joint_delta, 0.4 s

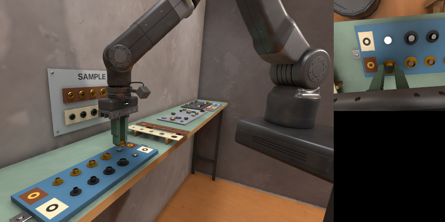R joints -76 55 78 0 46 44, 257 520 50, 0 -1 -100, -53 85 -1, 20. Torso joints 494. Base. Camera -217 654 244, 83 -51 -22, -51 -86 5

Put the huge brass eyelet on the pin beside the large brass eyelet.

R500510497502492499480 B500500500
